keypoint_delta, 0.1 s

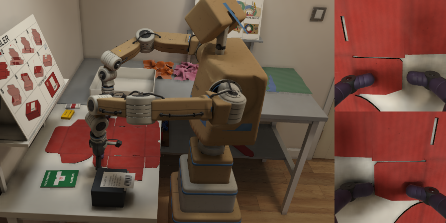R -242 876 1344, 0 99 -17, 3 -17 -99, 40, tips 0 -29 131, 0 28 130. L -220 876 1017, -1 99 16, 4 16 -99, 40, tips 0 29 131, 0 -28 131. Base. Camera 1680, 3 52 86, 100 -6 0

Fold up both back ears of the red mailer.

R501502494500500503501498494t500499502i500500500 L500502506501500498501497507t500500502i500500500
